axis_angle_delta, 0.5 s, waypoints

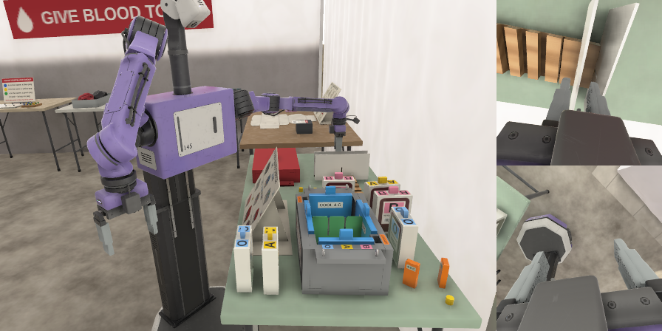R 374 -406 323, 0 0 -100, 0 -100 0, 94. L 215 768 185, 0 0 -100, -64 76 0, 26. Base. Camera 1016 -671 724, -66 66 -36, 72 69 -5

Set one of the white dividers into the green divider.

right position: 0.0 0.0 0.0
left position: 0.1 0.1 -4.5; rotation: 0.89 0.45 0.01 0.5
base: 0.0 0.0 0.0
